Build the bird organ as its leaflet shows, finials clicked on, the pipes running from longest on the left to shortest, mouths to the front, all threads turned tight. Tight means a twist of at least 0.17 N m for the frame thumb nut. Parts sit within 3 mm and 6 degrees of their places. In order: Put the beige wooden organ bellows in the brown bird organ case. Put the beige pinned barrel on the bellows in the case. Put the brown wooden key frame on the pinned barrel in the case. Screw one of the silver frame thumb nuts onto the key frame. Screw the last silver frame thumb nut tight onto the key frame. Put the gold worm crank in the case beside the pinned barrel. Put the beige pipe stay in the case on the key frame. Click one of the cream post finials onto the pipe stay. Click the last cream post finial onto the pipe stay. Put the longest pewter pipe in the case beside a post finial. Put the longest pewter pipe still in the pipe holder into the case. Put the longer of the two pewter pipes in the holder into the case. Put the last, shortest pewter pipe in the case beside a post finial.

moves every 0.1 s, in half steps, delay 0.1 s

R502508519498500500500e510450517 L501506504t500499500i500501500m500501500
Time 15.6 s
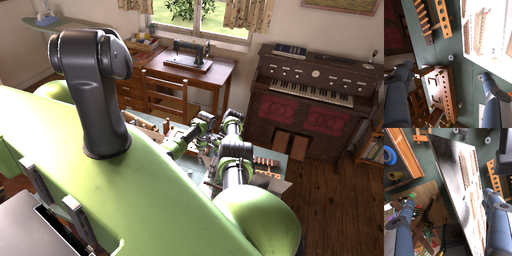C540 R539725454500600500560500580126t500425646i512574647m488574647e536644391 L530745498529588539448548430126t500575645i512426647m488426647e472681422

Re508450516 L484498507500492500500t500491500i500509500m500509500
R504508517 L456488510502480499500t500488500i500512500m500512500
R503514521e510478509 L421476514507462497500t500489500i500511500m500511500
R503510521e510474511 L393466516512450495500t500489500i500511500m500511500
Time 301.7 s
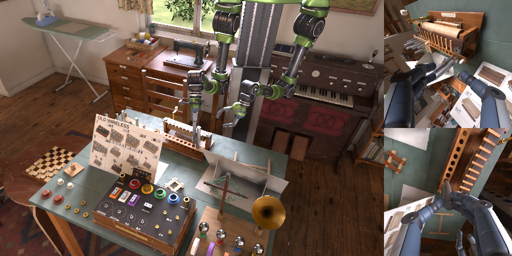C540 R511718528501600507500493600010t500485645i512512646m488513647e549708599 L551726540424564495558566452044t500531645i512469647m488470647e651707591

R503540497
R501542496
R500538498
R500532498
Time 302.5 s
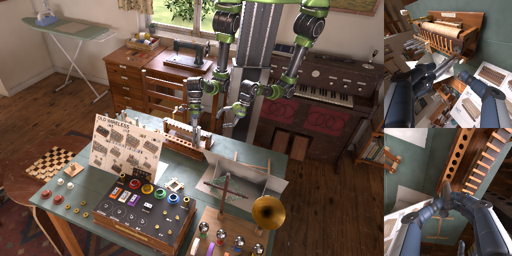C540 R511728528501600507498493600010t500485645i512512646m488513647e551708603 L551726540424564495558566452044t500531645i512469647m488470647e651707591

R500518498
R500516498
R501516496
R501514496
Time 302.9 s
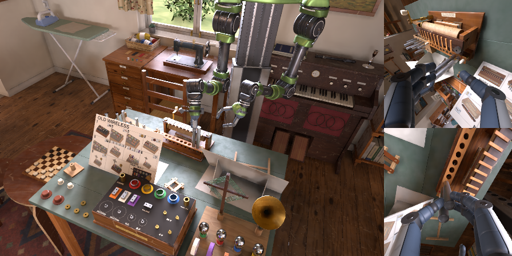C540 R511730528501600507498493600010t500485645i512512646m488513647e552708604 L551726540424564495558566452044t500531645i512469647m488470647e651707591

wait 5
R500506498
hold
hold
R501506496t500507497i500495498m500493497
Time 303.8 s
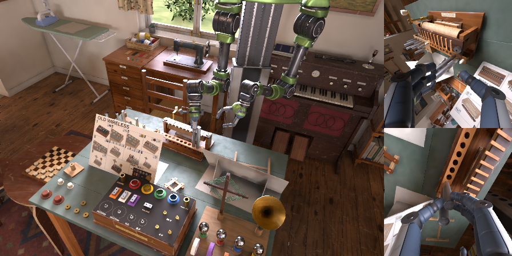C540 R511732528501600506498494600010t500485645i512512646m488513647e552708605 L551726540424564495558566452044t500531645i512469647m488470647e651707591

Rt500502499i500498499m500498499
R501506496t500499500i500501500m500501500
Rt500498500i500502500m500502500
Rt500497500i500503500m500503500
Rt500496500i500504500m500504500
Rt500494500i500507500m500506500
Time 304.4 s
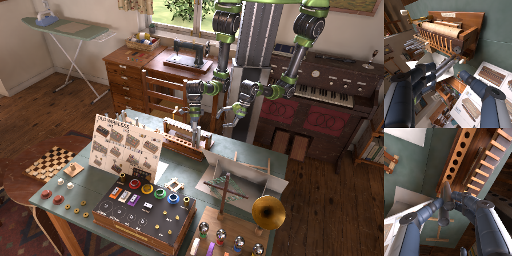C540 R511732528501600507498493600016t500482645i512515646m488516647e552708605 L551726540424564495558566452044t500531645i512469647m488470647e651707591

Rt500496500
hold
hold
hold
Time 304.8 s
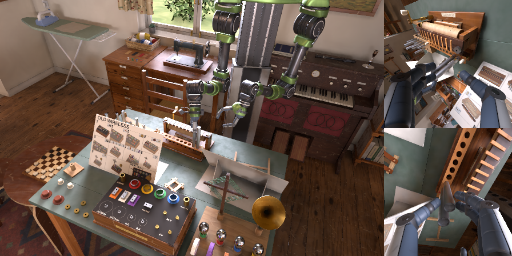C540 R511732528501600507498493600026t500478645i512521646m488521647e552708605 L551726540424564495558566452044t500531645i512469647m488470647e651707591

hold
R501500496
R500478498
R496454499
R471436510
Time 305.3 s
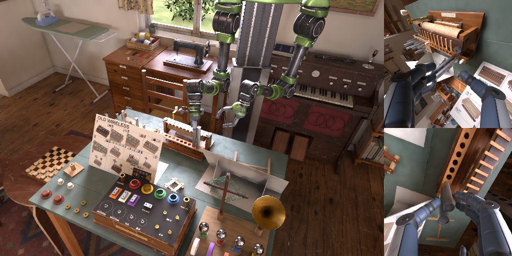C540 R511730528501600506498494600026t500478645i512521647m488521647e552708605 L551726540424564495558566452044t500531645i512469647m488470647e651707591

R442432521
R405440535
R380454546500502500500
R366470553
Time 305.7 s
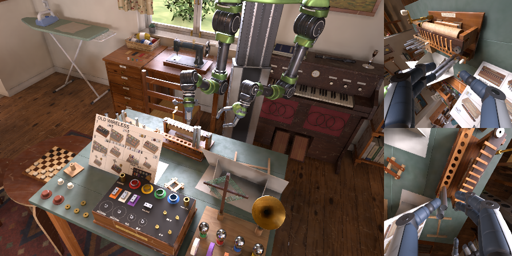C540 R501718532501600506499494600026t500478645i512521647m488521647e548708598 L551726540424564495558566452044t500531645i512469647m488470647e651707591

R360480555
R358486555
R358492555500502502500
R358496555
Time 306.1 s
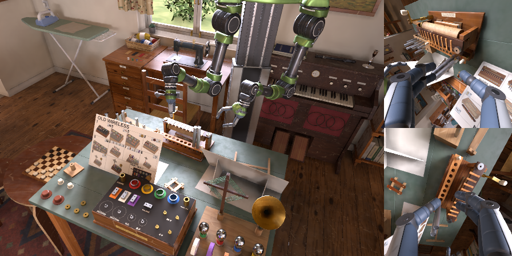C540 R476714542502600506499494600026t500478645i512521647m488521647e537706592 L551726540424564495558566452044t500531645i512469647m488470647e651707591

R360500555
R358504555
R357508557501502502500
R358510555
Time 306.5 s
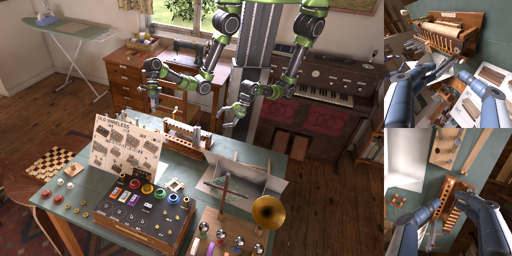C540 R452714552501600505500495600026t500478645i512521647m488521647e522703589 L551726540424564496558566452044t500531645i512469647m488470647e651707591

R360514555500502502500
R360518555500502502500
R360524555
R362534554500502502500
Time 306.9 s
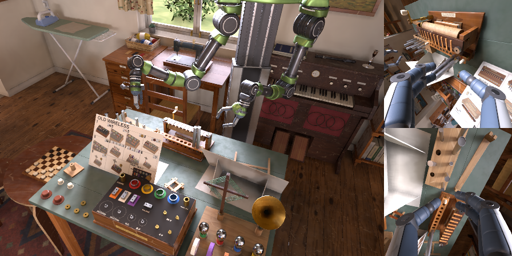C540 R427717562501600505501495600026t500478645i512521647m488521647e506696590 L551726540424564495558566452044t500531645i512469647m488470647e651707592

R369544551
R387556543499502504500
R412562533
R448560519
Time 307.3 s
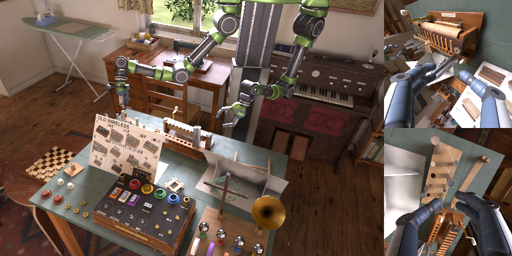C540 R404726571501600505502495600026t500478645i512521647m488521647e488684593 L550726540424564495558566452044t500531645i512469647m488470647e651707592

R476550507
R494532499
hold
R501506496
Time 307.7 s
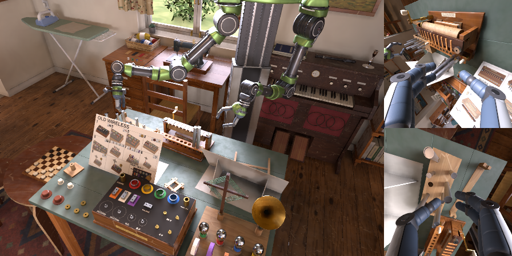C540 R401732573500600505502495600026t500478645i512521647m488521647e487682593 L551726540424564495558566452044t500531645i512469647m488470647e651707592

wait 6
R501500496
hold
hold
R507510497
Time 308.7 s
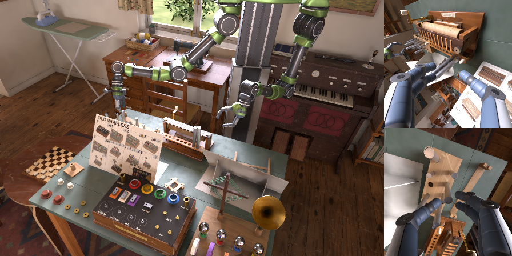C540 R401732572500600505502495600026t500478645i512521647m488521647e487682593 L551726540424564495558566452044t500531645i512469647m488470647e651707592

R513522497
R513532497
R507534497
R503530497
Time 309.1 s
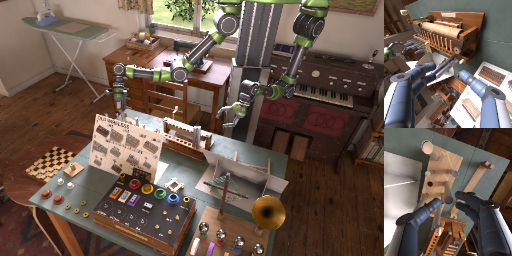C540 R402735572500600505502495600026t500478645i512521647m488521647e488684593 L551726540424564495558566452044t500531645i512469647m488470647e651707592

R500526498
hold
R500508498
hold
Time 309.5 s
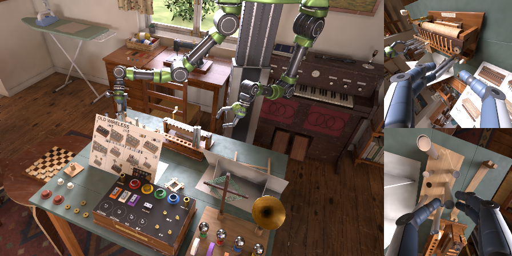C540 R402739572500600505502495600026t500478645i512521647m488521647e488684593 L551726540424564495558566452044t500531645i512469647m488470647e651707592

hold
Rt500505500i500495500m500495500
hold
Ri500495500m500495500
Rt500505500i500495500m500495500
Ri500495500m500495500
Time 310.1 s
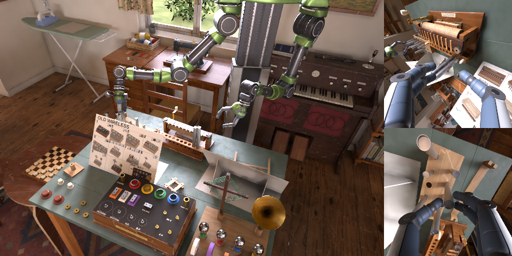C540 R402739572500600505502495600017t500482645i512517647m488517647e488684593 L551726540424564495558566452044t500531645i512469647m488470647e651707592

Rt500505500i500495500m500495500
Rt500499500i500495500m500499500
Rt500503499i500498499m500497499
Rt500507497i500496498m500494497
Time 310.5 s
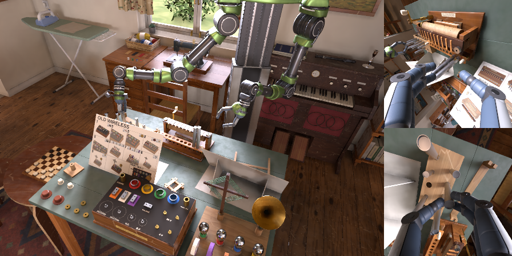C540 R402739572500600505502495600011t500484646i512513647m488514647e488684593 L551726540424564495558566452044t500531645i512469647m488470647e651707592

Rt500510496m500493497
R500488498t500507497m500495498
R500464498
R501442496i500496498
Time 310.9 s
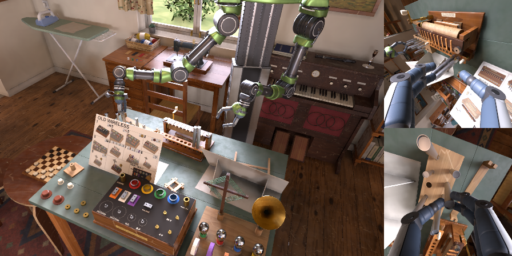C540 R402739572500600505502495600010t500486645i512512647m488513647e488684593 L551726540424564495558566452044t500531645i512469647m488470647e651707592

R501428496m500494498
R505416495499500504500t500507498i500495498
R510402494498500510500t500508497m500493497
R522388485496500518500i500494498m500492497
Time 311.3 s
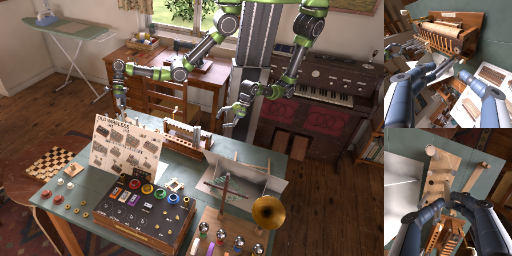C540 R402727572499600504502496600009t500486645i512513646m488513647e488684593 L551726540424564495558566452044t500531645i512469647m488470647e651707592

R539376474494500523500
R561374461492500525500
R582382449492500525500
R596398441491500522500
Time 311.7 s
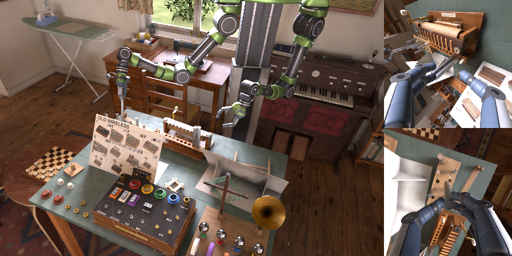C540 R407707569487599501503500600009t500486645i512512646m488513647e493688592 L551726540424564495558566452044t500531645i512469647m488470647e651707592

R608412433489500520500
R617428431488500516500
R625440431487500511500
R632454430488500505500
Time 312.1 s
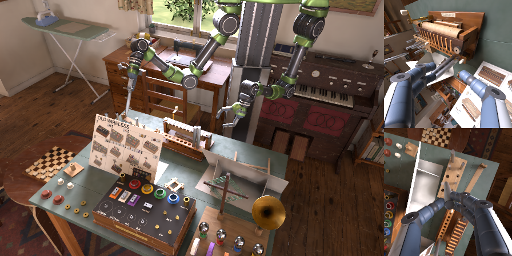C540 R424690559474596495503506600009t500486645i512512646m488513647e504694589 L551726540424564495558566452044t500531645i512469647m488470647e651707592

R637466432489500502500
R639478434490498498500
R642488439491498494500
R643498441494498490500
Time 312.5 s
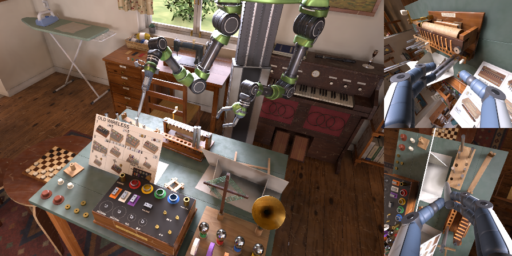C540 R447683548471595489502513599009t500486645i512512646m488513647e515700587 L551726540424564495558566452044t500531645i512469647m488470647e651707592

R644510446497498487500
R643522450500498484500
R641536453503500480500
R635554458507500479500
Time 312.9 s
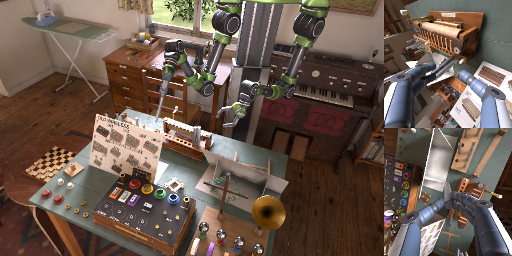C540 R475684538478596486502515599009t500486645i512512646m488513647e531704587 L551726540424564495558566452044t500531645i512469647m488470647e651707591

R628570462511500478500
R616590470516500477500
R598610476520500478500
R574620481521500480500
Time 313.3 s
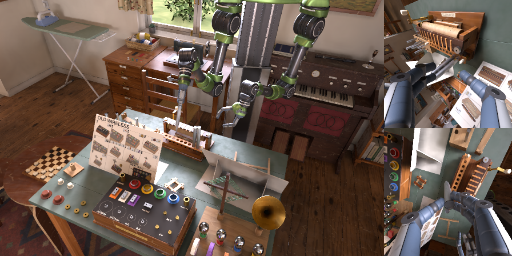C540 R495694533488599492504509600009t500486645i512512646m488513647e540707591 L551726540424564495558566452044t500531645i512469647m488470647e651707591

R548620487523500483500
R527602492517500488500
R512578495512500493500
R503548497
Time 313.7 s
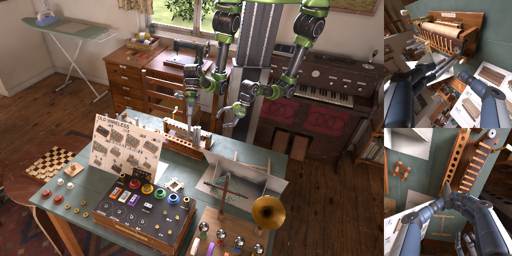C540 R505713531499600505504495600009t500486645i512512646m488513647e548708598 L551726540424564495558566452044t500531645i512469647m488470647e651707591

R501526496
hold
hold
hold
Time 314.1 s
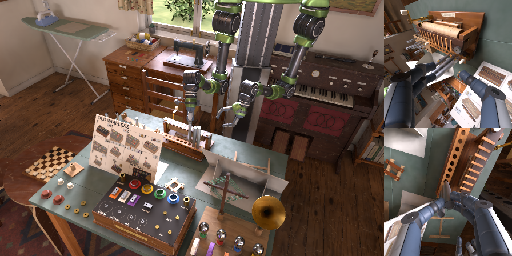C540 R505719531500600507504493600009t500486645i512512646m488513647e549708600 L551726540424564495558566452044t500531645i512469647m488470647e651707591

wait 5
R502504499500496500500
R502504499498492500500
R502506499499490498500
R500508498499490498500
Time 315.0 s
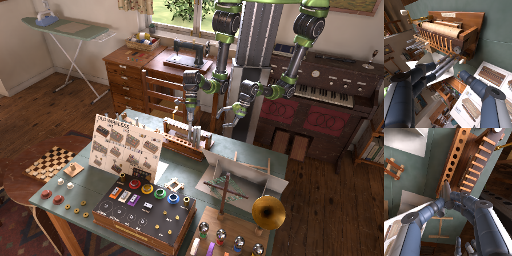C540 R506720531500600507502493600009t500486645i512512646m488513647e549708600 L551726540424564495558566452044t500531645i512469647m488470647e651707591

R501518496
R501530496
R501540496
R500542498
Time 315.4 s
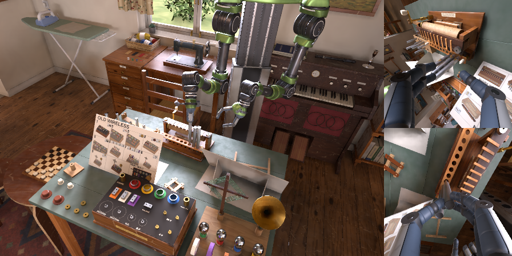C540 R506722531500600506497494600009t500486645i512512646m488513647e550708601 L551726540424564495558566452044t500531645i512469647m488470647e651707591

R500538498
R502532499
R501526496
R501522496
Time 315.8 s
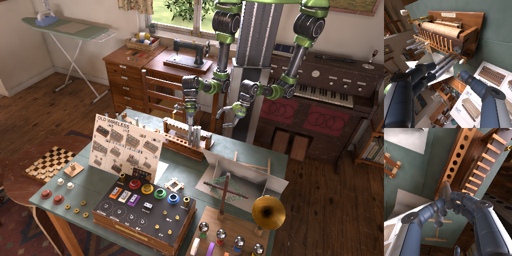C540 R506728531501600506497494600009t500486645i512512646m488513647e551708603 L551726540424564495558566452044t500531645i512469647m488470647e651707591

R501518496
R502518499
R502518499
R501518496
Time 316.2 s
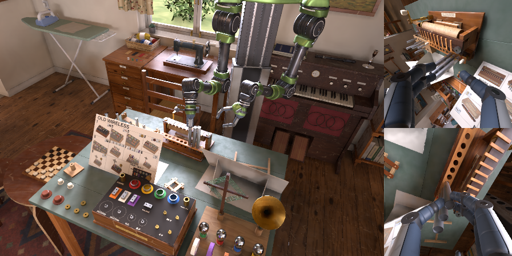C540 R506731531500600506497494600009t500486645i512512646m488513647e552708604 L551726540424564495558566452044t500531645i512469647m488470647e651707591

R501516496
R501512496
R500508498
hold
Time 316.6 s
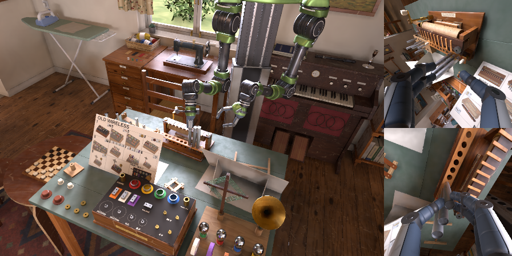C540 R506733531501600506497494600009t500486645i512512646m488513647e553708605 L551726540424564495558566452044t500531645i512469647m488470647e651707591

hold
R501504496
hold
hold
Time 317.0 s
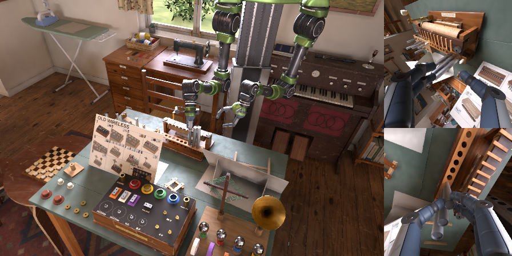C540 R506734531500600506497494600009t500486645i512512646m488513647e553708605 L551726540424564495558566452044t500531645i512469647m488470647e651707591

hold
hold
R500504498
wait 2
R501504496t500504499i500497499m500496499
Rt500499500i500499500m500499500
Rt500498500i500502500m500502500
Rt500497500i500503500m500503500
Rt500497500i500504500m500504500
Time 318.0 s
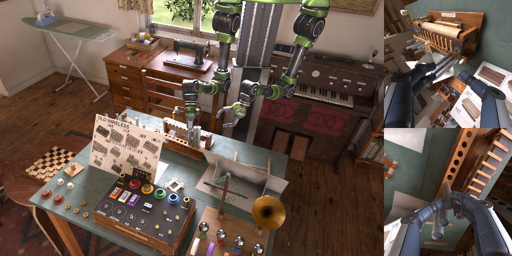C540 R506734531500600506497494600012t500484645i512513646m488514647e553708605 L551726540424564495558566452044t500531645i512469647m488470647e651707591

Rt500495500i500507500m500506500
R500504498
hold
hold
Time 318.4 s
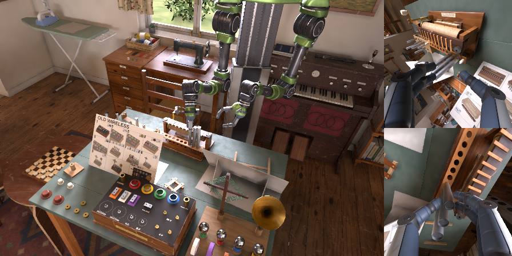C540 R506734531500600506497494600022t500480645i512519646m488520647e553708605 L551726540424564495558566452044t500531645i512469647m488470647e651707591

Rt500499500
hold
hold
R501492496 L516502492499498498500
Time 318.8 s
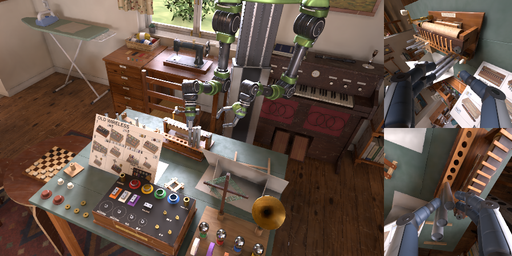C540 R506734531500600506497494600025t500478645i512521646m488521647e553708605 L551726540424564495558566452044t500531645i512469647m488470647e651707591

R501472496 L544498480498496491500
R490456498 L578492467497492485500
R471452499500498500500 L607488455494490480500
R442470501500496500500 L625486447493488476500
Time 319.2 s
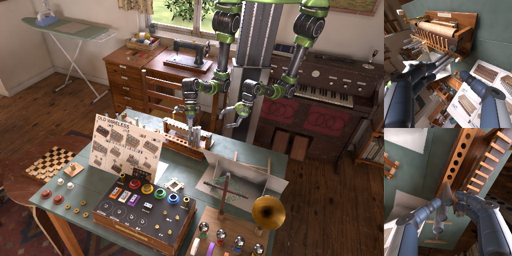C540 R505730531500600506497494600025t500478645i512521646m488521647e552708604 L557725537426567493562563452044t500531645i512469647m488470647e653707592

R411496504500494500500 L634486445494488474500
R396520504500494500500 L637484444494488472500
R398530505 L637484444494486472500
R417526503500496502500 L637484442494486472500
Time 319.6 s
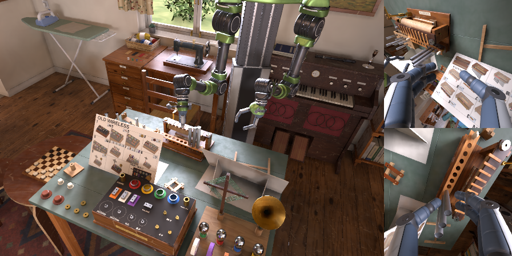C540 R493727532501600505494495600025t500478645i512521646m488521647e546708597 L579723529437576486573552455044t500531645i512469647m488470647e657708594

R440518500 L637486442494486472500
R463510499500498502500 L639486442497486470500
L639486444497486470500
L639486444497486470500
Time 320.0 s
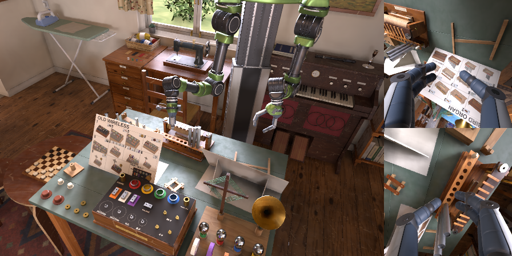C540 R481730532500600505492495600025t500478645i512521646m488521647e540707593 L603719519451585479583538460044t500531645i512469647m488470647e659708595

L637486442497488470500
L630486444496488472500
L622488447498488473500
L601490456499490477500
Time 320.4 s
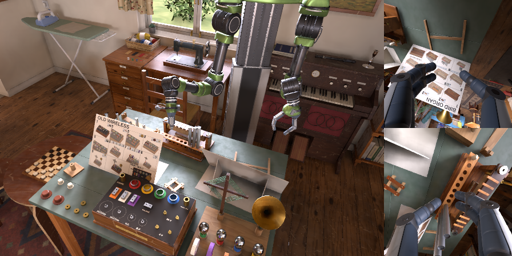C540 R480730533500600505492495600025t500478645i512521646m488521647e540707593 L627716510467591475591523465044t500531645i512469647m488470647e658708593

L574494466500492484500
L544498478498496489500
L524502487
hold
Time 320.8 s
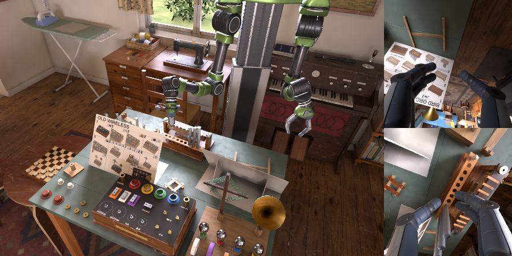C540 R480730532500600505492495600025t500478645i512521646m488521647e540707593 L642714504479594473595513470044t500531645i512469647m488470647e658707589

L503504497
hold
hold
B499496495
B497486481
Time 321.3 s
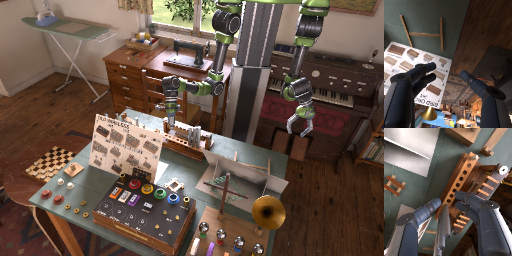C540 R480730533500600505492495600025t500478645i512521646m488521647e540707593 L642714504479594472595512470044t500531645i512469647m488470647e658707589

B495474464
B493467454
B494469457
B496479472
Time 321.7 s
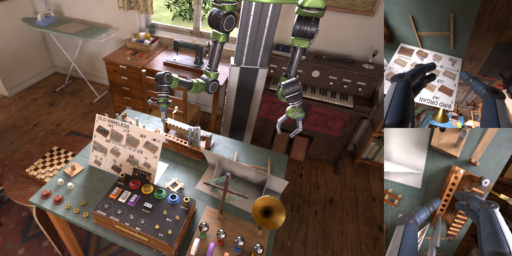C540 R465730546500600505501495600025t500478645i512521646m488521647e529707601 L624715503476594474592513462044t500531645i512469647m488470647e646707587

hold
hold
hold
hold
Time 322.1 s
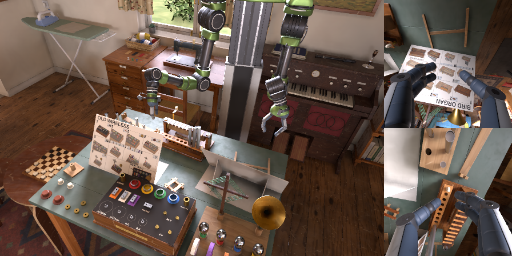C540 R454730555501600505506495600025t500478645i512521646m488521647e523707607 L610714505476594475590511457044t500531645i512469647m488470647e639707586

hold
L484500500500500498500
L490502500
hold
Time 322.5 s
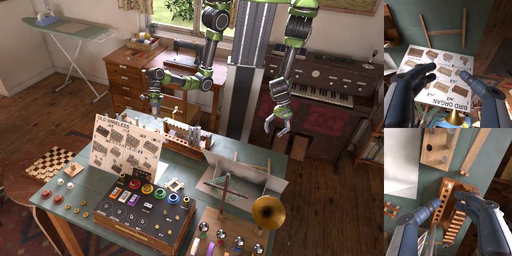C540 R456730555500600505506495600025t500478645i512521646m488521647e523707606 L612714504476594476590512457044t500531645i512469647m488470647e639707586

L505506495
hold
hold
hold
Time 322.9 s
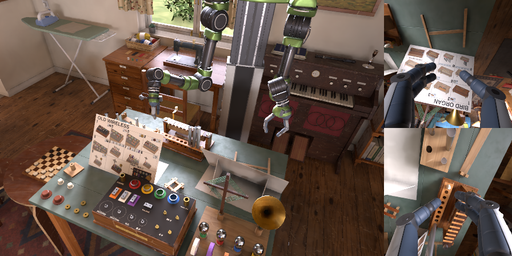C540 R455730555500600505506495600025t500478645i512521646m488521647e523707606 L612714504476594476590512457044t500531645i512469647m488470647e639707586

R471502501 L499502498
R441500505
R403496510500498500500
R379492515
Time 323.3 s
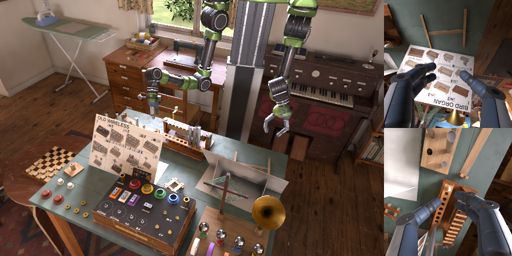C540 R451730555500600505506495600025t500478645i512521646m488521647e520706605 L612714504476594476590512457044t500531645i512469647m488470647e639707586

R364488517
R360484518
R360482520500498502500
R360480520
